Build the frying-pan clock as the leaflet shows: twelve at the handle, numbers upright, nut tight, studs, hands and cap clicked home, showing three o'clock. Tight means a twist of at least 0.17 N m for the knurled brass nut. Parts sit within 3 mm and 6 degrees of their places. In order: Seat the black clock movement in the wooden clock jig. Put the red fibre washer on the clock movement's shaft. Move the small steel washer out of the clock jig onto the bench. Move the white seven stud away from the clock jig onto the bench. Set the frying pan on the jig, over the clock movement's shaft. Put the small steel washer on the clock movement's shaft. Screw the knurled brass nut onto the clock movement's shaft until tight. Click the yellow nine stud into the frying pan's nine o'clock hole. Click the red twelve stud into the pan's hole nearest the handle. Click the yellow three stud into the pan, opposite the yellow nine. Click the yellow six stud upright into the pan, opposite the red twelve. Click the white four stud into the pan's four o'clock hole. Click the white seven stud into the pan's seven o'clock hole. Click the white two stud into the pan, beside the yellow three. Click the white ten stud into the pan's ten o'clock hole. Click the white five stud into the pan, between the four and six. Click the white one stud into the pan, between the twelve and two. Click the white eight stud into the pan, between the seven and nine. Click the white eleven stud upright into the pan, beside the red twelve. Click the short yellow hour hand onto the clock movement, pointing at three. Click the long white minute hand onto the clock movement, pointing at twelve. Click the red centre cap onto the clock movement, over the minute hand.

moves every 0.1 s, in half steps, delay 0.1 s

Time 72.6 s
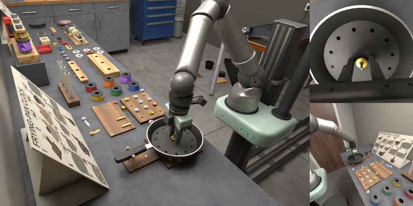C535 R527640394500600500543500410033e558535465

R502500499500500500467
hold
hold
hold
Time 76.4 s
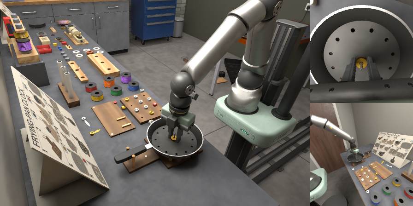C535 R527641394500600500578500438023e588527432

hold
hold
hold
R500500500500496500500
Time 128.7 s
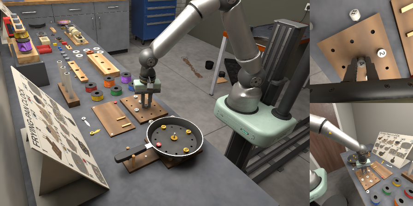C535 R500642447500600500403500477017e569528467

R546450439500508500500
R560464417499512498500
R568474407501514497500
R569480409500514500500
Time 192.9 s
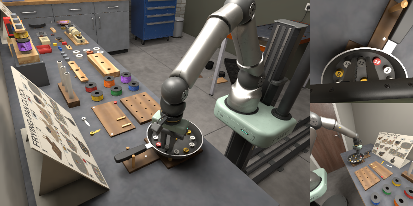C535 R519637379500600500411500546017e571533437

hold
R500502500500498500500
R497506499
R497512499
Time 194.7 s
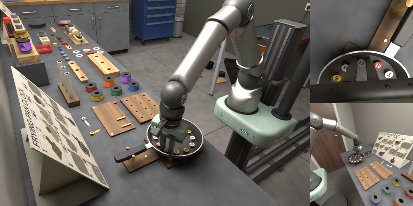C535 R519641378500600500411500546017e570534436

hold
hold
R501500502502500499510
R501500502502500499504
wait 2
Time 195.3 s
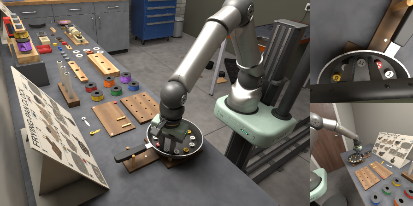C535 R519641379501600501411500546021e570534436

R499492498
R499482498
R494466502
R481448508498502501500
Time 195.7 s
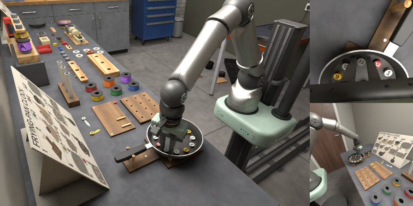C535 R519639378500600501411500546021e571534436

R456448517498504501509
R425468528498506501500
R403494535497508502500
R396510538495510503500
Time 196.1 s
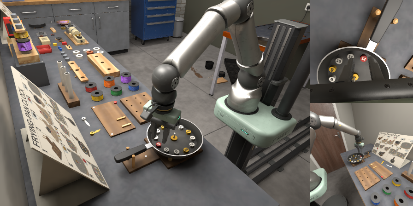C535 R506629383499600499413500549030e567535440

R394516539495512503500
R394516539497510502500
R394516539497510502500
R393518537495510503500
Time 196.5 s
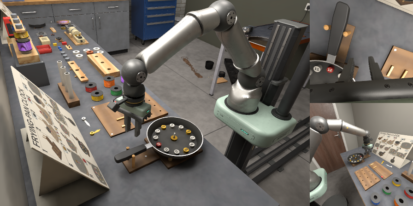C535 R483632392498600496417500556030e554545441

R394518539495510503500
R394518539496512505500
R402520533496510505500
R414524530497508502500
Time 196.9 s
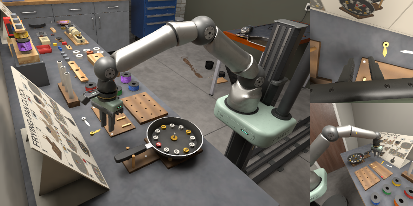C535 R460636401495600493422500563030e541560443

R438526522498506501500
R466524513499504503500
R486516504
hold
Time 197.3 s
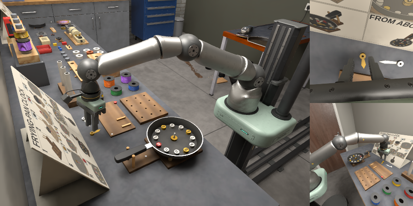C535 R448641405494600492424501565030e535571443

hold
hold
hold
R502514499
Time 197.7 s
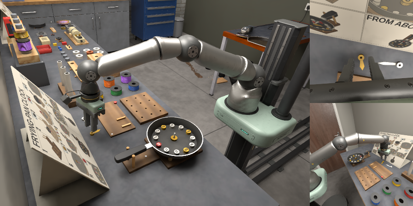C535 R448642405493599492424500566030e535571443

R502528499
R499534498500498500500
R500530500
R502518499
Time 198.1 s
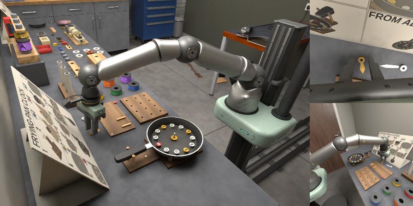C535 R448647405493599492424500565030e534573443

hold
R500502500
R500502500498500501469
hold
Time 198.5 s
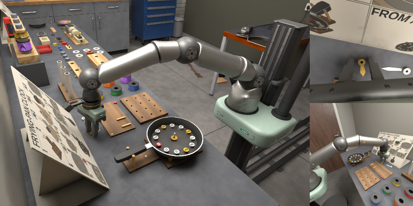C535 R448649405493599492424500565030e534573443

R500498500500500500500
hold
R500498500
R500488500
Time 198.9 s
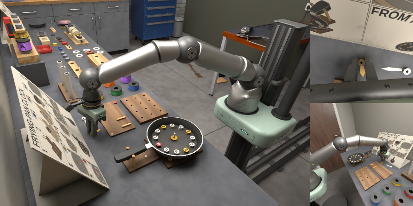C535 R448649405493599492424500565015e534573443

R502474499500498500500
R518454498500492500500
R542444494500482500500
R574450492500466500500
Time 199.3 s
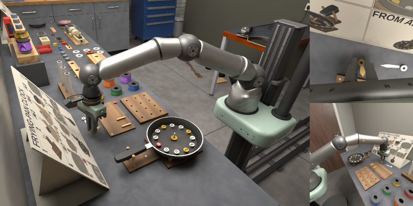C535 R451641405493599491421500561015e538564444

R598466488500454500500e554404531
R611476487502448499500e555414533
R613482485502448499500
R613484485501448497500
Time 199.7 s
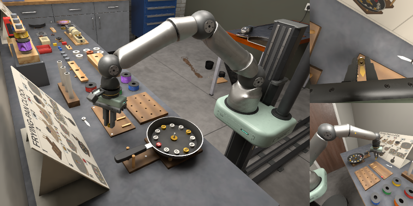C535 R473634402496599490405499530015e551545451

R615484486499448498500
R613486485500448500500
R613486485502446499500
R613484485501446497500
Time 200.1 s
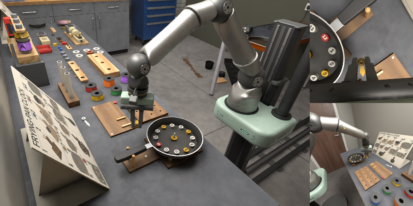C535 R498631398500599489401499490015e564532455

R610486485499448498500
R599492487500454500500
R583500488502462499500
R555510492501474497500
